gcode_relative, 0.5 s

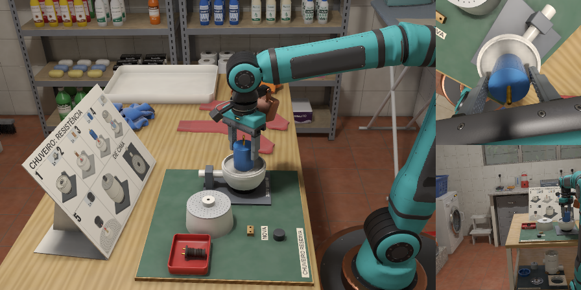R 509 -2 143, 0 0 -100, 71 -70 0, 65. Camera 564 1036 805, 1 -85 -53, -100 1 -3

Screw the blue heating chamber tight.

G91 G1 X0.4 Y-0.6 Z-0.1 A0.1 B0.1 C51.3 S65.2
